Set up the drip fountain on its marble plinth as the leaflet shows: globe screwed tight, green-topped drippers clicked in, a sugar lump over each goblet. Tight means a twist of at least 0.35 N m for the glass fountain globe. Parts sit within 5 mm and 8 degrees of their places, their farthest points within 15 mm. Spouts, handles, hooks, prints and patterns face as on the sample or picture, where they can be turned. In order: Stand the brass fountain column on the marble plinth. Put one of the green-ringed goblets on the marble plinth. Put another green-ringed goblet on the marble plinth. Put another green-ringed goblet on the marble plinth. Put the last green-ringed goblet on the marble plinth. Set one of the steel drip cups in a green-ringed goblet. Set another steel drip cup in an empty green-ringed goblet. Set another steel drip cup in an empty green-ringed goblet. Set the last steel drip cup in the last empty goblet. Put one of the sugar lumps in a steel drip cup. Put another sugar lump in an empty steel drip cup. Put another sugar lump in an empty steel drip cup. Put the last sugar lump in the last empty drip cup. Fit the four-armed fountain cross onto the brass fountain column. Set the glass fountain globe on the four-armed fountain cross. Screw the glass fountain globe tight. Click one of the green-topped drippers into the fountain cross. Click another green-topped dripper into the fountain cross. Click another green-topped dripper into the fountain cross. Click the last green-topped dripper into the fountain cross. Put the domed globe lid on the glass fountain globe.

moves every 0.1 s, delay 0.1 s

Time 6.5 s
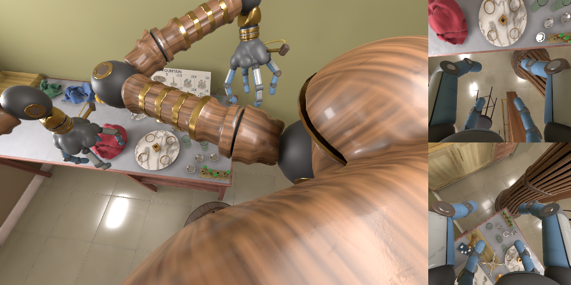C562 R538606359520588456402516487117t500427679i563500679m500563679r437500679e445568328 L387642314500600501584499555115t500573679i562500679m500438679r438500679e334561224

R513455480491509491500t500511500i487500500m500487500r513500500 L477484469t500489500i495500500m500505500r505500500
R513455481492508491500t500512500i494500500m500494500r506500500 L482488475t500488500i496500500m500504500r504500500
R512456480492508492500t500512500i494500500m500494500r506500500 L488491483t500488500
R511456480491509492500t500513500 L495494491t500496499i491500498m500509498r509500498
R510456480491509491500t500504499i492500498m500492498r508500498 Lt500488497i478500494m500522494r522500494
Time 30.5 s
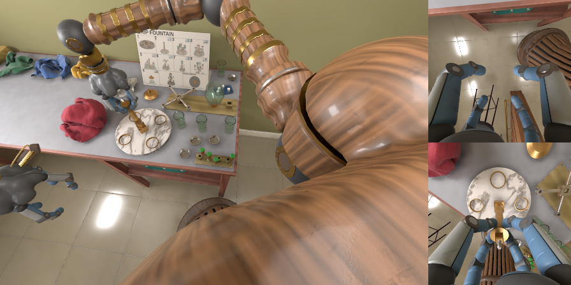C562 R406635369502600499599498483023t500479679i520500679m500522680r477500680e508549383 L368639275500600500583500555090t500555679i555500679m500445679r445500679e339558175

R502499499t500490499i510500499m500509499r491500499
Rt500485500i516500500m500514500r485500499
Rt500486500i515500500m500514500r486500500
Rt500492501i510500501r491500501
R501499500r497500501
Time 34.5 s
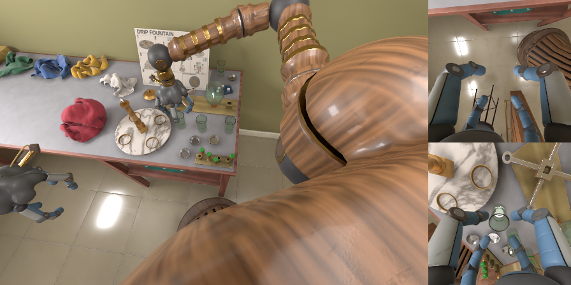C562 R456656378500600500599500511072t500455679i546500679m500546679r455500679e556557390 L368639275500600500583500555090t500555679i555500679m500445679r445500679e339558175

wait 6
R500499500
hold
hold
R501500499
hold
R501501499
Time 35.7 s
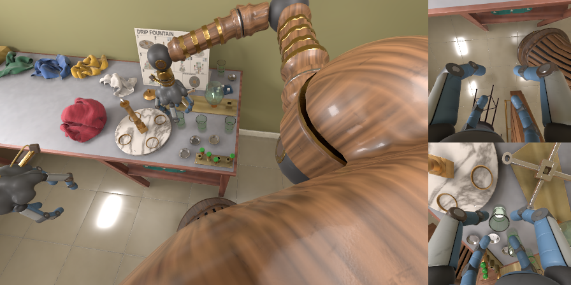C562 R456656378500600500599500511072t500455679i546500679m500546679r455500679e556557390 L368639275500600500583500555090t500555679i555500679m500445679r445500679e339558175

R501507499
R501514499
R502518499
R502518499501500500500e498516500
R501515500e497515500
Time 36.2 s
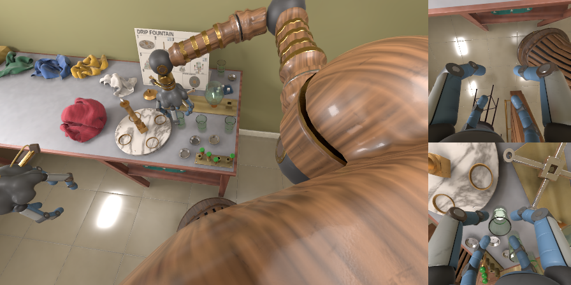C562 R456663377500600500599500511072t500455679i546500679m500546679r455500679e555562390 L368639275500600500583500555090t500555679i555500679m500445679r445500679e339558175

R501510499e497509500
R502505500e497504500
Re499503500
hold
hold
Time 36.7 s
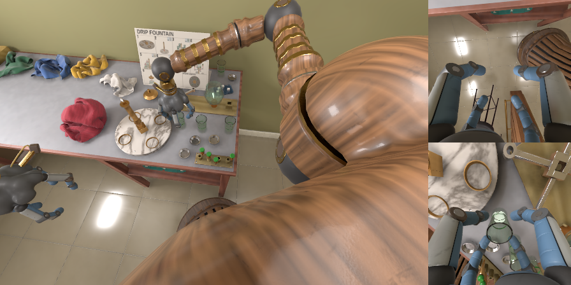C562 R456667378500600500599500511072t500455679i546500679m500546679r455500679e554565390 L368639275500600500583500555090t500555679i555500679m500445679r445500679e339558175

Rt500503500i497500500m500498500r504500500
Rt500506500i495500500m500495500r506500500
hold
Rt500506500i495500500m500495500r506500500
Rt500506500i495500500m500495500r506500500
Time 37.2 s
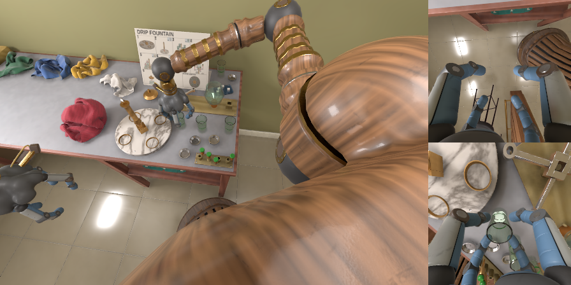C562 R456667378500600500599500511061t500461679i541500679m500541679r460500679e554565390 L368639275500600500583500555090t500555679i555500679m500445679r445500679e339558175

Rt500505500i495500500m500495500r506500500
Rt500506500i495500500m500495500r506500500
Rt500506500i495500500m500495500r506500500
Rt500500499i495500500m500499500r501500499
R501498499t500503498i498500499m500498499r503500498
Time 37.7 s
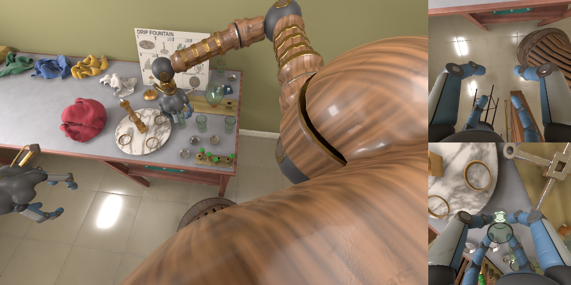C562 R456667378500600500599500511051t500466680i535500679m500537679r466501680e554565390 L368639275500600500583500555090t500555679i555500679m500445679r445500679e339558175

R501493499t500508496i491500496m499490496r511499495
R500486500t500514495i484500493m500482493r519499492
R496478501t500516493i479500490m500478490r523499489
R489472503r522499490
R478475505
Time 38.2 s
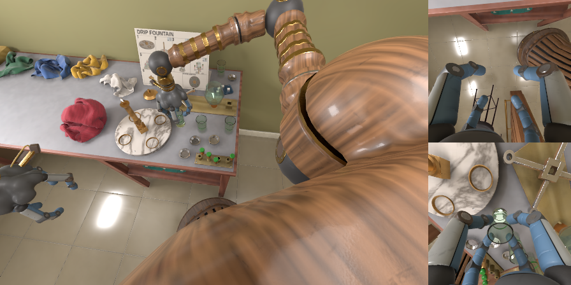C562 R453658378500600500599500511048t500468679i534500678m500536678r467501679e553560390 L367639275500600500583500555090t500555679i555500679m500445679r445500679e338558175

R467482508
R460491509
R457498510499500501500
R462504509
R470507507
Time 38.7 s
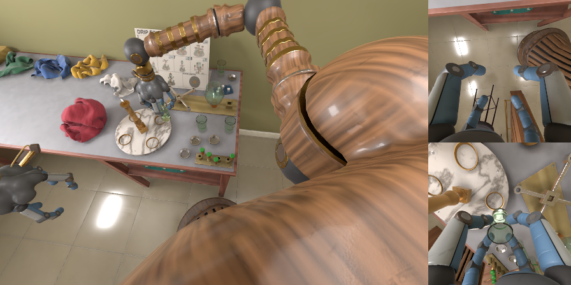C562 R432655383500600499599500511048t500468679i534500678m500536678r467501679e534560390 L368639275500600500583500555090t500555679i555500679m500445679r445500679e339558175

R482509504
R493509502
R499505501
R501501500
hold
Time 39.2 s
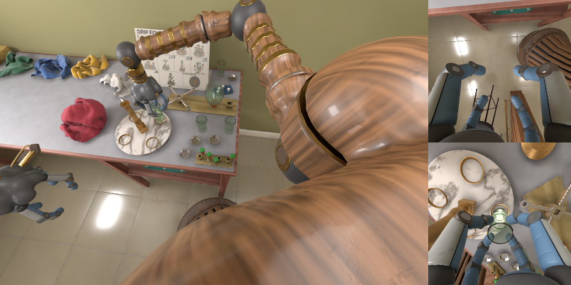C562 R426659385500600499599500511048t500468679i534500678m500536678r467501679e528563389 L368639275500600500583500555090t500555679i555500679m500445679r445500679e339558175

hold
hold
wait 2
R500503500501500500500
R499507499502500499500
R500509499
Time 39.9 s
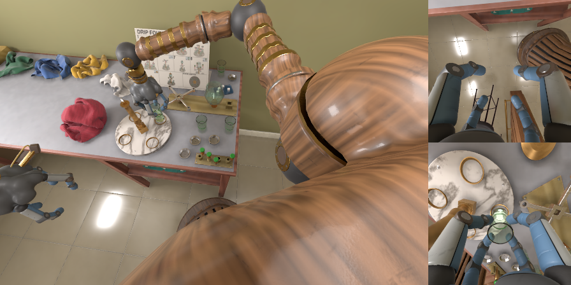C562 R426660385500600500599500511048t500468679i534500678m500536678r467501679e527564389 L368639275500600500583500555090t500555679i555500679m500445679r445500679e339558175

R501507499
R502504499
hold
hold
hold
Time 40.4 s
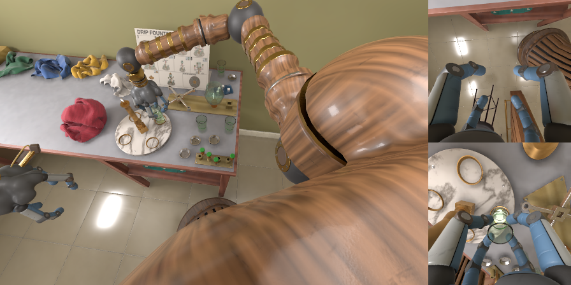C562 R426663385501600501599499511048t500468679i534500678m500536678r467501679e527565389 L368639275500600500583500555090t500555679i555500679m500445679r445500679e339558175

Rt500511495i485500493m499484493r516499493
Rt500504499i495500498m500494498r506500498
Rt500499500i501500500m500501500r499500500
Rt500499500i501500500m500501500r499500500
Rt500498500i502500500m500502500r498500500
Rt500498500i502500500m500502500r498500500
Rt500493500i506500500m500506500r494500500
Rt500489500i510500500m500510500r489500500
Ri508500500m500507500r491499500
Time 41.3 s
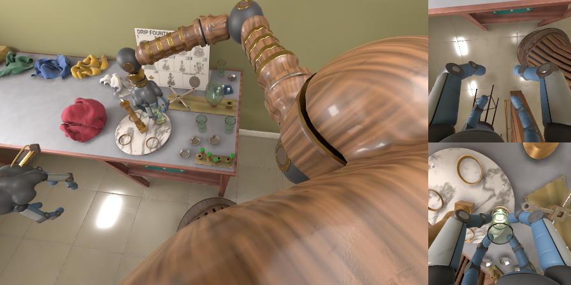C562 R426663384501600501599499511063t500460679i541500679m500542679r460501679e527565389 L368639275500600500583500555090t500555679i555500679m500445679r445500679e339558175

Rm500503500
R501497500
R501489500
R502480500
R504471499
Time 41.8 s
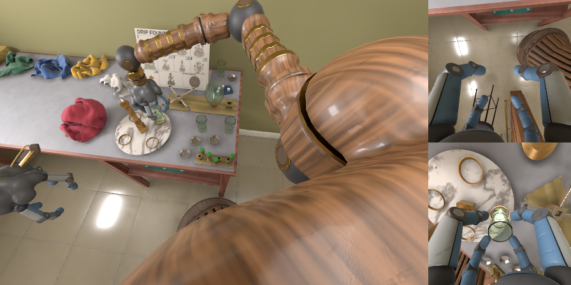C562 R426659384501600501599499511072t500454679i545500679m500546679r455500679e527562389 L368639275500600500583500555090t500555679i555500679m500445679r445500679e339558175

R508465498
R521468496
R534476494
R543485491
R549492490
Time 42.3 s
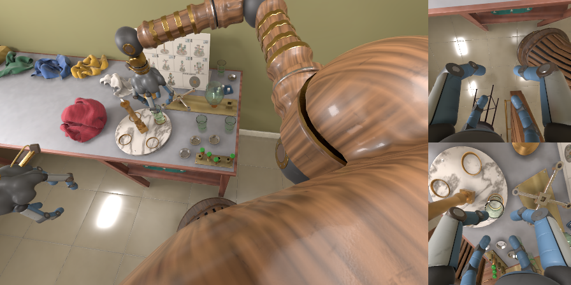C562 R439644382500600502599500511072t500454679i545500679m500545679r455500679e541552390 L368639275500600500583500555090t500555679i555500679m500445679r445500679e339558175

R551497490
R551500490
R550503490499500500500
R550505490
R550508490
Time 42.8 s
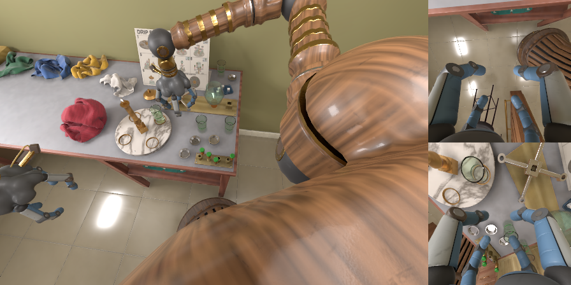C562 R466645376500600502599500512072t500454679i545500679m500545679r455500679e567549387 L367639275500600500583500555090t500555679i555500679m500445679r445500679e339558175

R548512490
R541518491e535512491
R531522493
R518521496
R507516498
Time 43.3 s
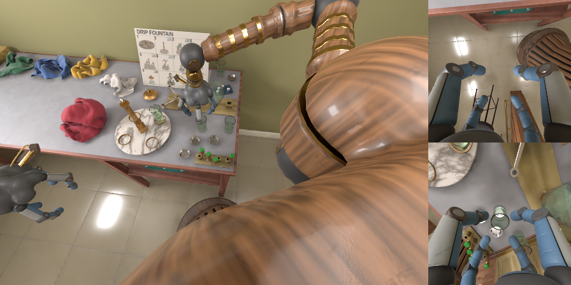C562 R485654372500600501599500511072t500454679i545500679m500545679r455500679e584554383 L367639275500600500583500555090t500555679i555500679m500445679r445500679e338558175

R502509499
hold
hold
hold
hold
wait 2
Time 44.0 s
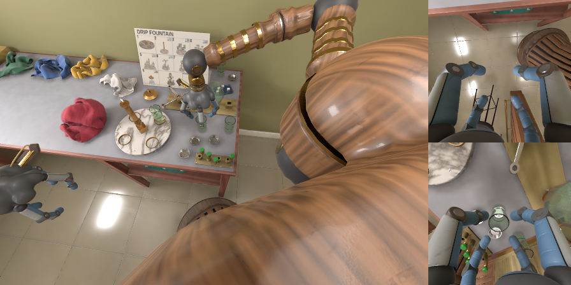C562 R485657372500600501599500511072t500454679i545500679m500545679r455500679e584555383 L367639275500600500583500555090t500555679i555500679m500445679r445500679e338558175

R501507499499499500500
R501515498
R501519499499500500500
R501519500
R501515499500500501500
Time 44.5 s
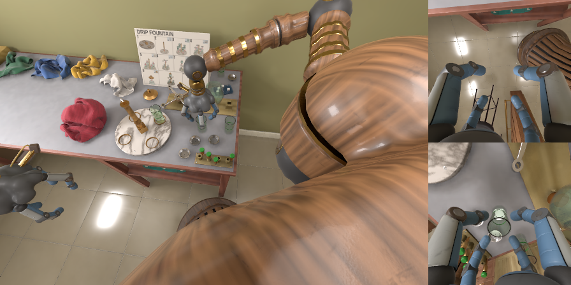C562 R485664372500600499599500512072t500454679i545500679m500545679r455500679e583560384 L367639275500600500583500555090t500555679i555500679m500445679r445500679e338558175

R501510499
R501504499
hold
hold
R501500499t500506500i495500500m500495500r505500500
hold
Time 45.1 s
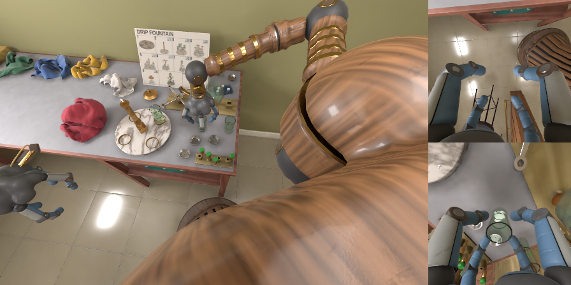C562 R485667372500600499599500512072t500454679i545500679m500545679r455500679e584562384 L367639275500600500583500555090t500555679i555500679m500445679r445500679e338558175

Rt500506500r505500500
Rt500506500i495500500m500495500r506500500
Rt500506500i495500500m500495500r505500500
Rt500506500r506500500
Rt500506500i495500500m500495500r506500500
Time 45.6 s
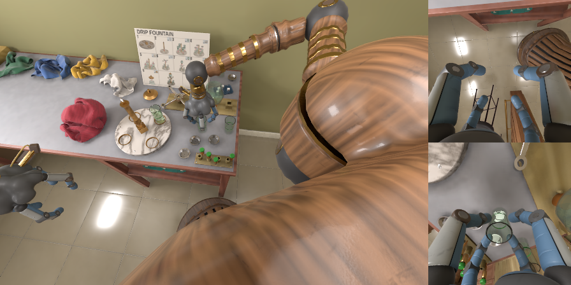C562 R485667372500600499599500512054t500464679i538500679m500538679r463500679e584562384 L367639275500600500583500555090t500555679i555500679m500445679r445500679e338558175

Rt500506500i495500500m500495500r506500500
Rt500500499i495500500m499500500r501500500
R500498500t500504498i496500498m499495498r505500498
R500492499t500510496i489500495m500487495r513500494
R497485497t500515493i482500491m500479491r521500490
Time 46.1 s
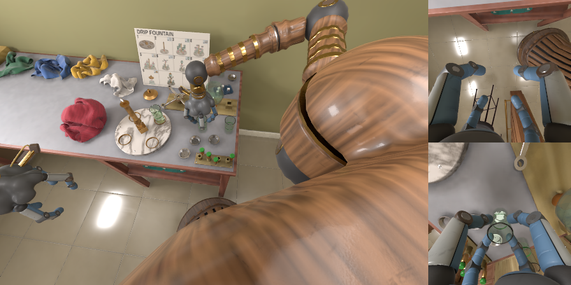C562 R485667372500600499599500512050t500467679i535500679m500536679r465500680e584561383 L367639275500600500583500555090t500555679i555500679m500445679r445500679e338558175

R486480489t500516493i480500491m500478490r523500489
R473480482t500515493r522499490
R462484476
R457490472r521499490
R456493471
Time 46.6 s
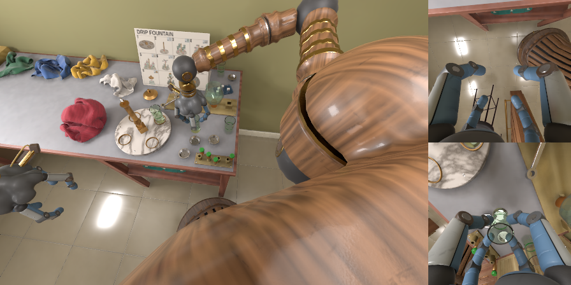C562 R472658364500600499599500512047t500469679i534500678m500535679r467501679e566559388 L367639275500600500583500555090t500555679i555500679m500445679r445500679e338558175

R456495471
R456495471500500500500
R455496472
R454496474e447509498
R454496476
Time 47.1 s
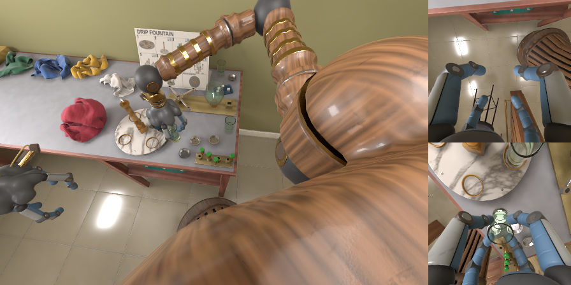C562 R446656348501600500599499512047t500469679i534500678m500535679r467501679e536562390 L368639275500600500583500555090t500555679i555500679m500445679r445500679e339558175

R453496478
R453495480
R451494485
R450494490
R450494498
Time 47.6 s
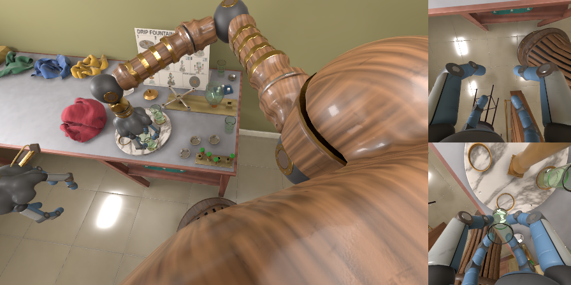C562 R419654338501600499599499512047t500469679i534500678m500535679r467501679e507563384 L368639275500600500583500555090t500555679i555500679m500445679r445500679e339558175

R450494507501500501500
R452496517
R456500524
R464506528
R472511527
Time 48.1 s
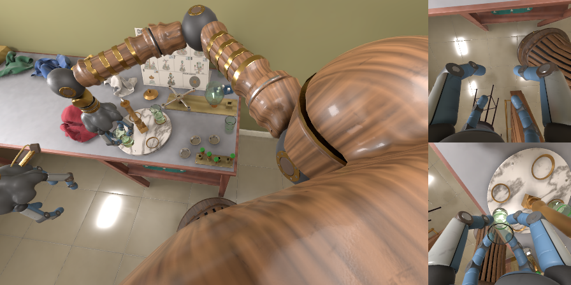C562 R392653345501600499599499512047t500469679i534500678m500535679r467501679e489565375 L368639275500600500583500555090t500555679i555500679m500445679r445500679e339558176

R483514520
R493513511
R500508505
hold
hold
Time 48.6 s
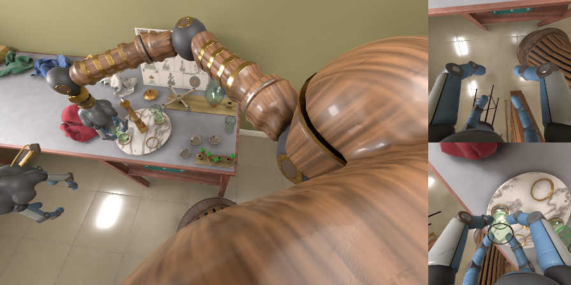C562 R385659353501600500599499512047t500469679i534500678m500535679r467501679e486568373 L368639275500600500583500555090t500555679i555500679m500445679r445500679e339557175

hold
hold
Rt500514494i481501491m500478490r521498490
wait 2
R500502499
R499506499
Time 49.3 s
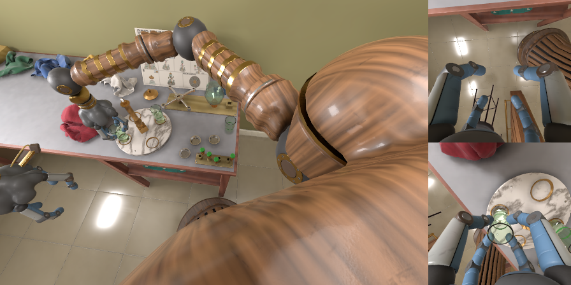C562 R385659353500600500599500512047t500469679i534501678m500535679r467500679e486569373 L368639275500600500583500555090t500555679i555500679m500445679r445500679e339558175

R500508499
R501507499
hold
R502500499
hold
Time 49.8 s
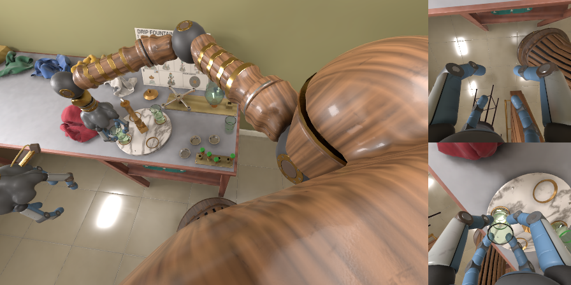C562 R384663353500600500599500512047t500469679i534501678m500535679r467500679e485570372 L368639275500600500583500555090t500555679i555500679m500445679r445500679e339558176

hold
Rt500510495i485501494m501483493r516499493
Rt500504499i495500498m500494498r506500498
Rt500499500i501500500m500501500r499500500
Rt500499500i501500500r499500500
Rt500498500i502500500m500502500r498500500
Rt500498500i502500500m500502500r498500500
Rt500493500i506500500m500506500r494500500
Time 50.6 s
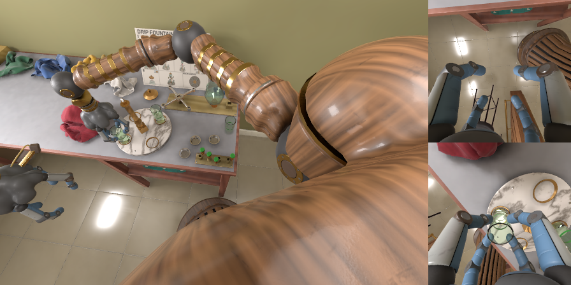C562 R384663353500600500599500512053t500466679i536500679m500538679r464500679e485570372 L368639275500600500583500555090t500555679i555500679m500445679r445500679e339558176

Rt500488500i511500500m500510500r490500500
Ri509500500m500508500
Ri505500500m500504500
hold
R501497500
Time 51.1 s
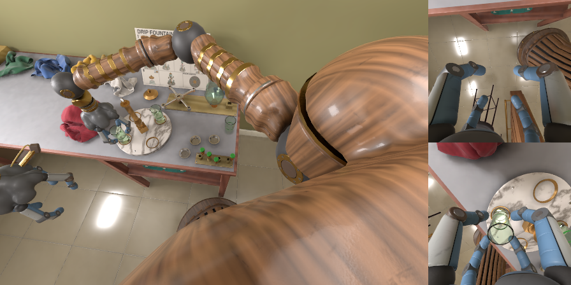C562 R384663352500600500599500512073t500454679i546500679m500546679r455500679e485570372 L368639275500600500583500555090t500555679i555500679m500445679r445500679e339558175

R501489500
R502478500
R503465500500499500500
R504455499499496500500
R508450497499494500500e504478503
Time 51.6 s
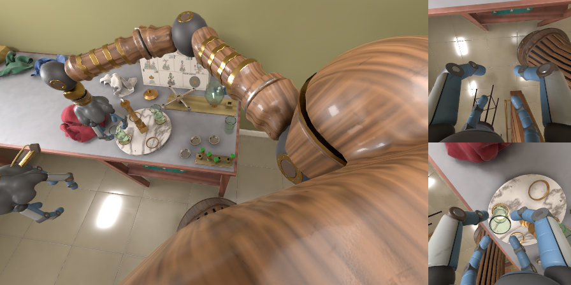C562 R385649352500600500599500515073t500454679i546500679m500546679r454500679e487563374 L368639275500600500583500555090t500555679i555500679m500445679r445500679e339558175

R515450494500493499500e510477505
R525455492500492499500e515480508
R533461490500491500500e522481511
R542471489500491500500
R548480490499491499500
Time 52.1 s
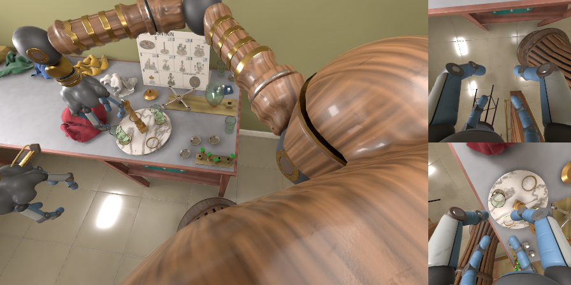C562 R399626348499600501595500530073t500454679i546500679m500546679r454500679e499550380 L368639275500600500583500555090t500555679i555500679m500445679r445500679e339558176

R551489491499490499500
R552495493499490499500
R553500494499490499500
R554504496499490499500
R554507499499490499500
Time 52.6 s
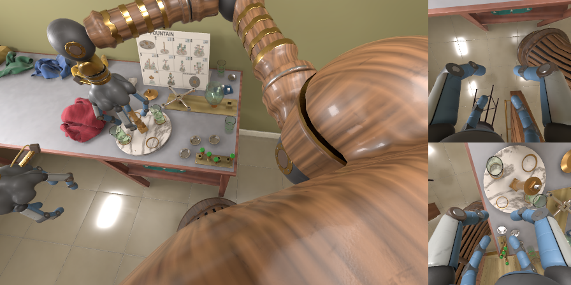C562 R427624344499600500588500548073t500454679i546500679m500546679r454500679e523548387 L368639275500600500583500555090t500555679i555500679m500445679r445500679e339558175

R554508501499490499500
R553510502500490499500
R553511504500490499500
R552512506499490499500
R551512508499490499500
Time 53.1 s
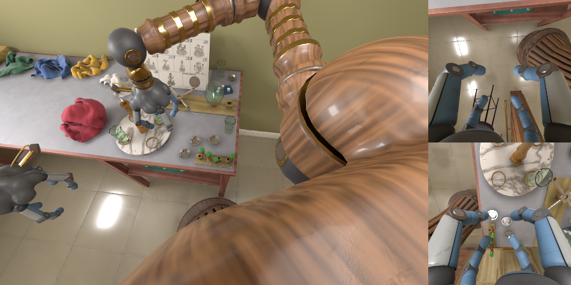C562 R455629346500600500577500564073t500454679i546500679m500546679r454500679e550550390 L368639275500600500583500555090t500555679i555500679m500445679r445500679e339558175

R551513510500490499500
R551513511500490499500e555512493
R550513512500490499500e556511490
R549513514500491499500
R549514516500491499500
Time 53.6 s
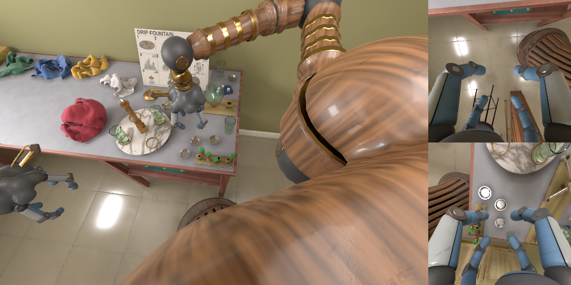C562 R482638353500600500563500578073t500454679i546500679m500546679r454500679e581555384 L367640275500600500583500555090t500555679i555500679m500445679r445500679e338558175

R548514517500491500500
R547514517500491500500
R546515518500492499500
R545517520500492499500
R544518521500492499500e541508471
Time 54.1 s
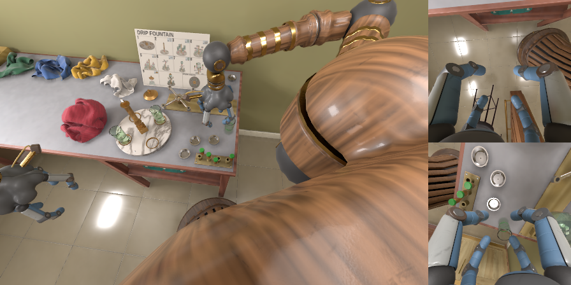C562 R508646363500600499549500587073t500454679i546500679m500546679r454500679e610557369 L367640275500600500583500555090t500555679i555500679m500445679r445500679e338558175

R539520519501493500500e534508473
R531521516501495500500e523507480
R520518510501496499500
R510515504
R503508502500499500500
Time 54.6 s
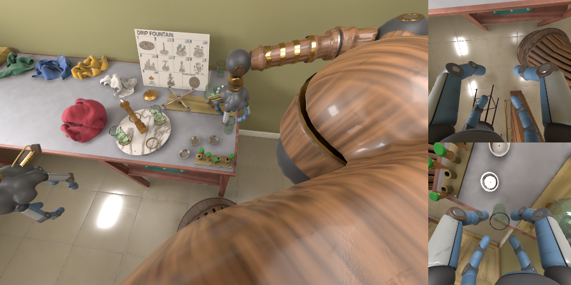C562 R522657370500600500541500591073t500454679i546500679m500546679r454500679e622562359 L367640275500600500583500555090t500555679i555500679m500445679r445500679e338558176

R501502500
hold
hold
hold
hold
hold
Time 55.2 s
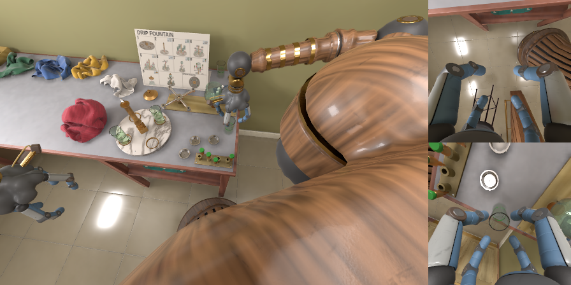C562 R522658371500600500540500592073t500454679i546500679m500546679r454500679e623562359 L367640275500600500583500555090t500555679i555500679m500445679r445500679e338558176

hold
R500499499
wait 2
R499507498
R498515497
R499519498501499500500
R500519499
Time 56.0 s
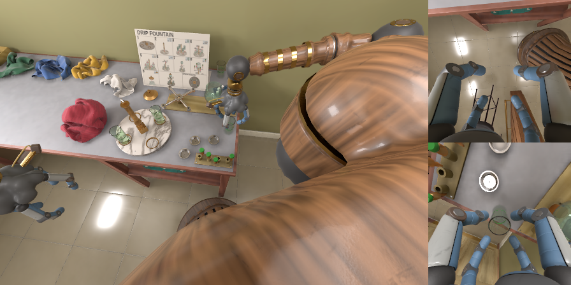C562 R522663370500600500540500592073t500454679i546500679m500546679r454500679e621565360 L367640275500600500583500555090t500555679i555500679m500445679r445500679e338558176

R500515498
R500510499
R501505499
hold
hold
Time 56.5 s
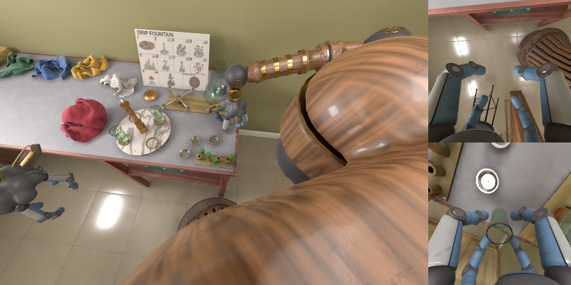C562 R521668370500600501539499592073t500454679i546500679m500546679r454500679e621568360 L367640275500600500583500555090t500555679i555500679m500445679r445500679e338558176

hold
R500500500t500506500i495500500m500495500r505500500
hold
Rt500506500m500495500r505500500
Rt500506500i495500500m500495500r506500500
Rt500506500i495500500m500495500r505500500
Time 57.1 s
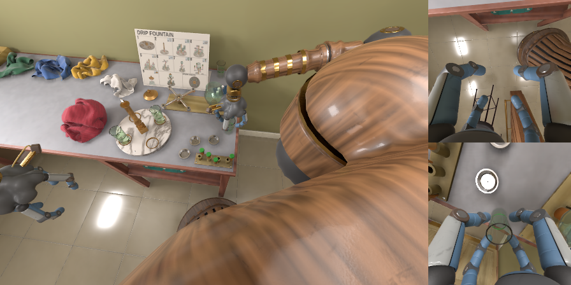C562 R521669370500600501539499592060t500461679i541500679m500541679r460500679e621569360 L367640275500600500583500555090t500555679i555500679m500445679r445500679e338558176

Rt500506500m500495500r506500500
Rt500506500i495500500m500495500r506500500
Rt500506500i495500500m500495500r506500500
Rt500500499i495500500m500494500r501499499
R501498499t500503499i499500500m500497499r503499499
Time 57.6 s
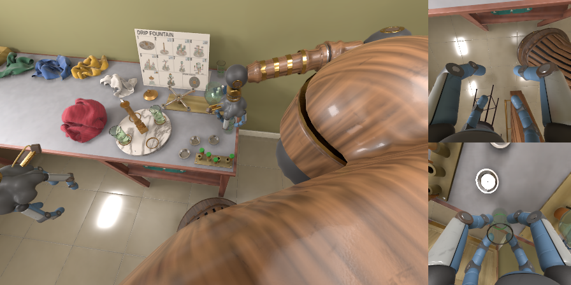C562 R521668370500600501539499592049t500467680i535500679m500536680r465501680e621569361 L367640275500600500583500555090t500555679i555500679m500445679r445500679e338558176

R500493499t500508496i492500496m499490495r511499495
R498485499t500515494i484500493m500484492r519500492e498495502
R488478496t500517492i479500490m500478489r523500489
R475474493i481500491
R464477491
